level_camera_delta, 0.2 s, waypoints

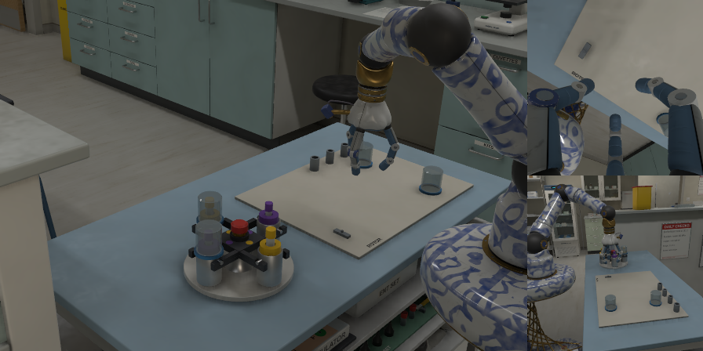R 238 612 1335, 0 100 0, 56 0 83, 62, tips 0 -39 146, 34 19 147, -34 20 147. Base. Camera 764, 1 44 90, 100 -3 0

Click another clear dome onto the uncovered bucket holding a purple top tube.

R541509533501500499501t500499501i500500500m500500500 B500500500
